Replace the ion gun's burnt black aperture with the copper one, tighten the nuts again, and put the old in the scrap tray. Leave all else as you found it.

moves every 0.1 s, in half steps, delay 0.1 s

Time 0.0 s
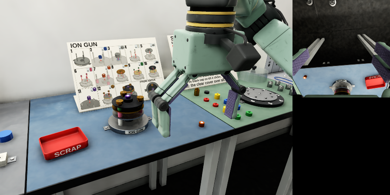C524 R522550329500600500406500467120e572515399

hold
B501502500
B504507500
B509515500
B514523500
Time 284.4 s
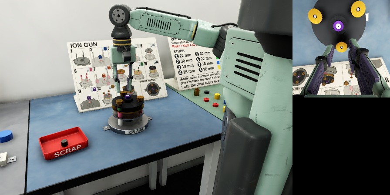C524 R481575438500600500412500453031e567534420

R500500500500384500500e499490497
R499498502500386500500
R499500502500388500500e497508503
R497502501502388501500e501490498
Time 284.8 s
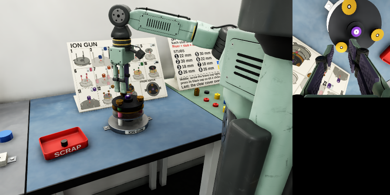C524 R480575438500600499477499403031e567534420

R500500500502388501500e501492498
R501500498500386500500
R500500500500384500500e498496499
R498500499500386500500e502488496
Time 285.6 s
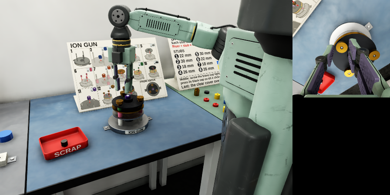C524 R480576438500600500597500476031e567534420

R501502498500386500500e501512503
R500506500500388500500e501492498
R500510500500386500500e503496499
R501512498500394500482e503516503
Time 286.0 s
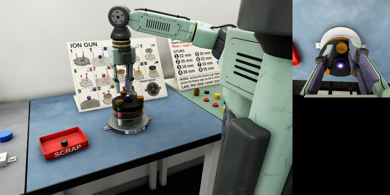C524 R480577438500600500577500563031e567533420

R500512500500430500500
R500504500500474500500
hold
R500498500
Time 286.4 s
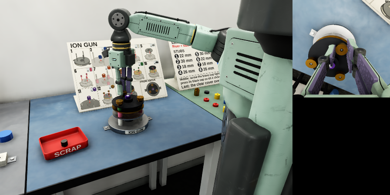C524 R480578438500600500553500585023e567536421

hold
hold
hold
hold
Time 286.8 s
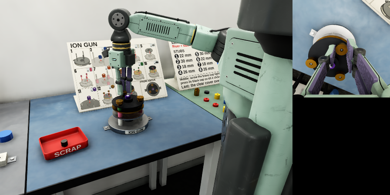C524 R480578438500600500554500584022e567536421

hold
hold
R500496500
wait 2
R500496500500544500500
R500496500500588500500e502478494
R500496500500604500500
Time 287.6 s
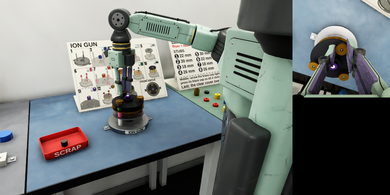C524 R480578438500600500577500564022e567534420

R500496500500606500500e503474493
R500496500500606500500
R500496500500610500500e502470490
R500496500500608500500
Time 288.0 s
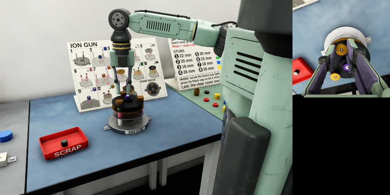C524 R480578438500600500600500491022e568529419

R500494500500606500500e500468489
R500494500500606500500
R500494500500606500500
R500494500500606500500e498498499
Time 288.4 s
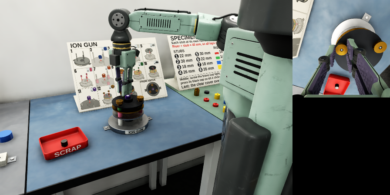C524 R481578438500600500565500424022e568524417

R500494500500610500500
R500494500500608500500e499504502
R500494500500606500500
R500494500500606500500
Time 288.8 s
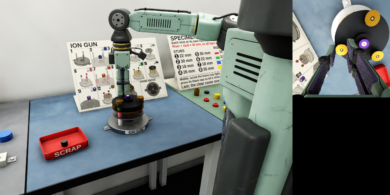C524 R481578438500600500492500400022e568525417

R501494498500608500500e499504502
R500494500500608500500
R500494500499606502500e500500500
R500494500499590502500e502504501
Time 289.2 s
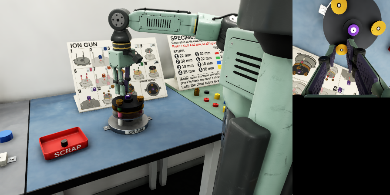C524 R481578438500600500424500435022e568525417

R500494500500574500500
R500494500500566500500
R500494500502566501500
R500494500502566501500e504506502
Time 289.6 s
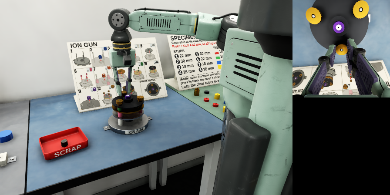C524 R481578438500600500402500481022e568524417

R500494500500564500500
R500494500500564500500
R500494500500562500500
R500494500502550501500
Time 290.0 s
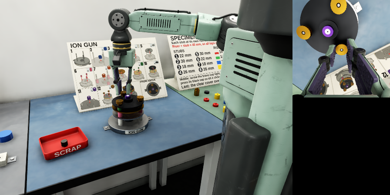C524 R481578438500600500404500527022e568524417

R500500500500484500500
hold
hold
hold
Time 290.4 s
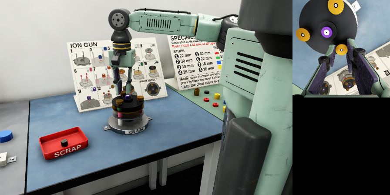C524 R481578438500600500402500520022e568526417

hold
R500500500500518500500e500488496
R500500500500536500500
R500500500500544500500
R500500500500544500500e500514504
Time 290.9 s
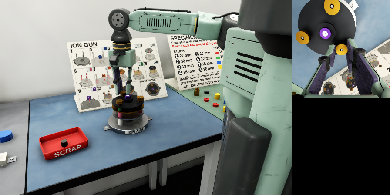C524 R481578438500600500407500536022e568524417

R500500500500530500500
hold
hold
hold
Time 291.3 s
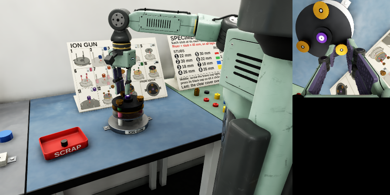C524 R481578438500600500414500551022e568526417

hold
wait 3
R500502500500522500500
R500502500500542500500
R502502501500532500500
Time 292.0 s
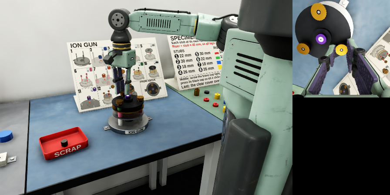C524 R481578438500600500422500562022e568525417

R502502501500514500500
hold
hold
R500500500500500500500
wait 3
R500500500500500500510
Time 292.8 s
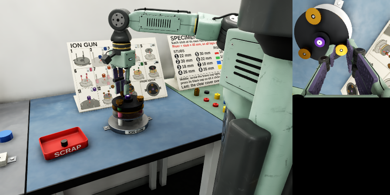C524 R480578438500600500425500567022e568525417

R500500500500500500508
hold
hold
hold
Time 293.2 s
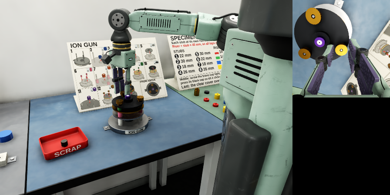C524 R480578438500600500425500567030e568525417

R502496501
R502492501
R502486501
R502480501501500498530
R501472498
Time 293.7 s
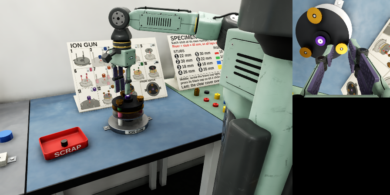C524 R481576438500600500425500567030e568524417

R503464493
R515456469
R529448443
R537458418e544490484
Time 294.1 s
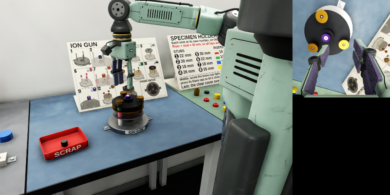C524 R483568434500600500425500567059e571519414

R543472408e551504487
R547486405e550500484
R547486405e548492479
R538488421e537488479
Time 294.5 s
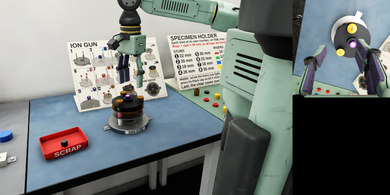C524 R492562414500600501425499567060e582518410

R525494446e523494486
R512498471
R505500489
hold
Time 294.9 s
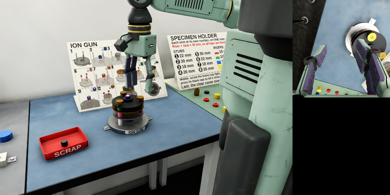C524 R497561404500600501425500567060e585517408

hold
hold
hold
hold
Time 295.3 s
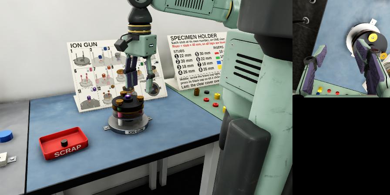C524 R497561404500600500425500567060e585518408

hold
hold
hold
hold
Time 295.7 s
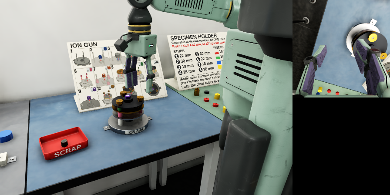C524 R497561404500600500425500567060e585518408

hold
hold
hold
hold
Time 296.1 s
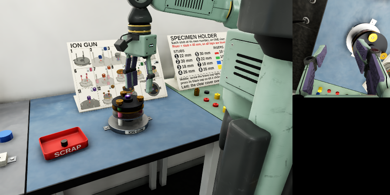C524 R497561404500600500425500567060e585518408

done
